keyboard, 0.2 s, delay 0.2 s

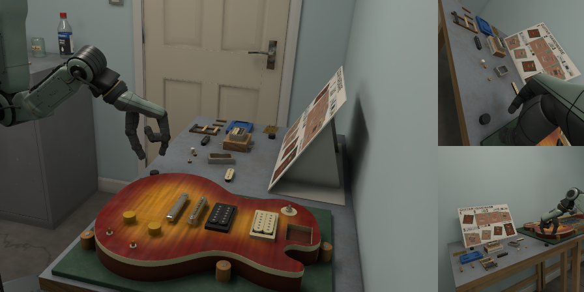R -152 414 923, 15 97 -19, 93 -7 37, 18, tips 19 30 149, 20 82 150, 8 52 89, -14 49 79. Base. Camera 498, 2 39 92, 100 -5 0

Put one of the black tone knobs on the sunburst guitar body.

> f9 w3 k1 q1 j1
